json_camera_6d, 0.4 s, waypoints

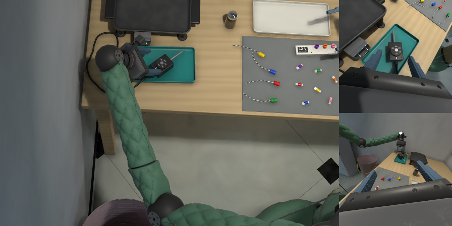R 530 -265 1807, -97 25 0, -25 -97 -6, 110. L -59 -172 1893, 60 -3 80, 43 86 -29, 72. Camera 1805, 5 -34 -94
{"right": {"position": [0.530, -0.265, 1.807], "rotation": [0.013, 0.060, -0.998, -0.251, -0.966, -0.061], "gripper": 0.110}, "left": {"position": [-0.059, -0.172, 1.893], "rotation": [0.677, -0.516, -0.525, 0.431, 0.856, -0.286], "gripper": 0.072}}

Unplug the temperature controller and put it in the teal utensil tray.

{"right": {"position": [0.530, -0.265, 1.807], "rotation": [0.014, 0.061, -0.998, -0.251, -0.966, -0.063], "gripper": 0.110}, "left": {"position": [-0.076, -0.180, 1.839], "rotation": [0.671, -0.521, -0.527, 0.439, 0.852, -0.284], "gripper": 0.072}}
